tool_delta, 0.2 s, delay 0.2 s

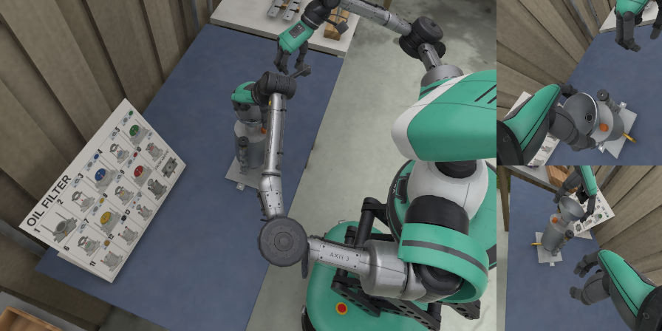R 127 788 833, 0 100 -1, -89 0 -46, 26, tips 15 26 125, 23 67 125, 6 68 126, -10 40 66, -21 39 59. L 8 774 643, 0 100 -2, 62 -1 -78, 86, tips 16 6 124, 24 -97 124, 6 -93 126, -10 -43 56, -22 -41 51. Base. Camera 1810, 0 85 52, 100 1 0

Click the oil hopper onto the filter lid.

R500500500500500500499t500500500i500500500m500500500r500500499l501500500 L500501493500500500510t500507498i499490499m500482499r500502506l500502505 B500500500
